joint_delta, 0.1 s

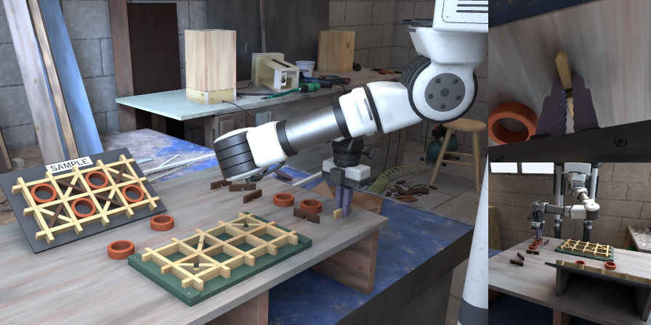R joints -24 68 106 131 116 93 -3, 466 -248 16, 0 0 -100, -96 28 0, 8. Torso joints 658. Base. Camera 91 888 515, 48 -82 -31, -86 -51 1

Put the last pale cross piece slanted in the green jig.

R501503493504493505498492 B500500500
